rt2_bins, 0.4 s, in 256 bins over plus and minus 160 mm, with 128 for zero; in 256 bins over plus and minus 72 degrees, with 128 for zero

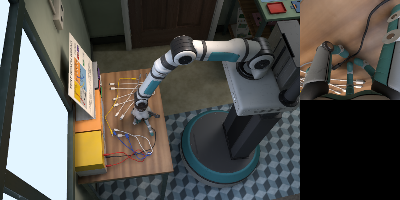R 601 6 779, 0 0 -100, 99 10 0, 22, tips 0 -19 132, 114 -37 128, 11 15 132, -11 15 132, -113 -37 129. Base. Camera 628 781 2360, -5 -49 -87, -99 11 0

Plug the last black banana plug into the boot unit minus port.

0 128 128 128 128 128 128 240 128 134 127 128 128 128 125 123 128 132 123 128 128 128 128 128 128 128
